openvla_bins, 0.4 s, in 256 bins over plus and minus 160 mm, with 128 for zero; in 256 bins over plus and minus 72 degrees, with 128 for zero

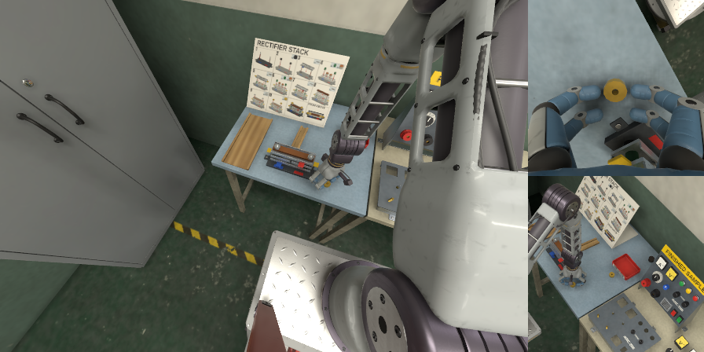R 250 22 762, 0 48 88, -85 46 -25, 36, tips 18 -26 130, 18 26 130, -18 27 130, -18 -26 130. Camera 1502, 0 -48 -88

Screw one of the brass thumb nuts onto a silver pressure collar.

128 128 129 128 128 128 52 128 133 128 128 122 128 128 123 128 128 134 127
